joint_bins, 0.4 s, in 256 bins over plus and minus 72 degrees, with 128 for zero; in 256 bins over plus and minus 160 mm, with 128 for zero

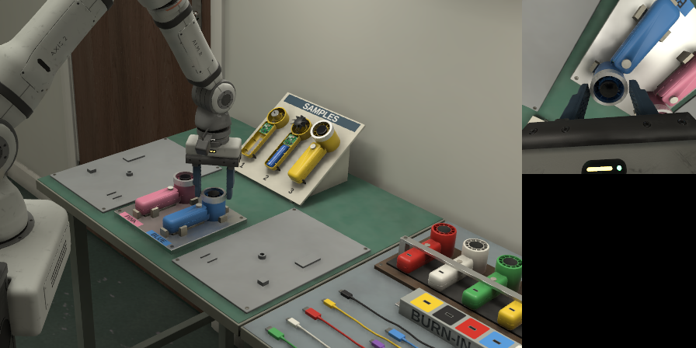R joints 47 44 108 0 28 139, 408 -376 66, 0 0 -100, 12 99 0, 56. Torso joints 550. Base. Camera -1230 -451 942, 89 -1 -45, 0 -100 2

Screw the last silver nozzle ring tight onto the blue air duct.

128 126 128 128 129 128 144 128 128 128 128
